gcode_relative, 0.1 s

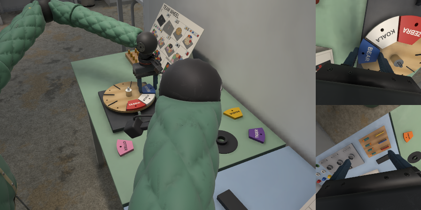R 598 -266 287, 0 0 -100, 11 99 0, 110. L 684 400 59, 0 0 -100, -99 -11 0, 56. Base. Camera 474 -559 706, 21 77 -60, 97 -26 -1

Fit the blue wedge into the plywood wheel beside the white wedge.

T2 G91 G1 X-1.1 Y0.2 Z-0.1 A0.0 B0.0 C0.0 S46.5
